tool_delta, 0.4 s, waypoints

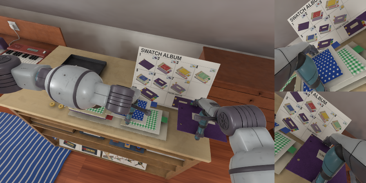R 309 540 294, 0 100 -1, 23 1 97, 119, tips 23 -24 145, 30 140 147, 6 136 151. L 17 583 372, -1 100 1, -24 1 -97, 119, tips 21 20 147, 30 -139 147, 6 -140 149. Base. Camera 672, 6 77 64, 100 -7 0

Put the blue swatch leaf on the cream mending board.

R500500500t499504501i499488504m500494501 L585499523504499499500t500489503i500507502m500505501 B500500500
